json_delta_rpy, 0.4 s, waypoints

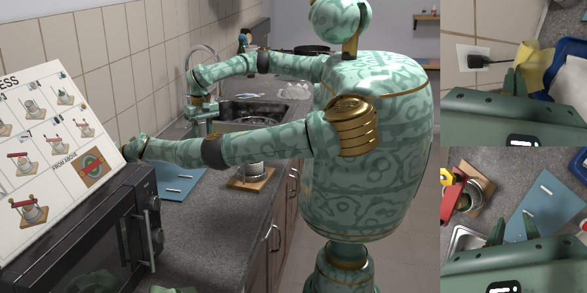R 485 -188 185, -1 0 -100, 78 63 0, 38. L 774 52 150, 87 -9 -48, -48 5 -88, 3. Base. Camera 128 1126 726, 20 -90 -39, -98 -21 -4

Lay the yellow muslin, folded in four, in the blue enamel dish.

{"right": {"position": {"x": -0.2, "y": -0.2, "z": 0.4}}, "left": {"position": {"x": 2.5, "y": -0.6, "z": -3.3}, "rotation": {"roll": -0.1, "pitch": -1.8, "yaw": 0.0}, "grip": 0.01}, "base": {"forward": -0.2, "left": 0.1, "turn_left": 0.0}}
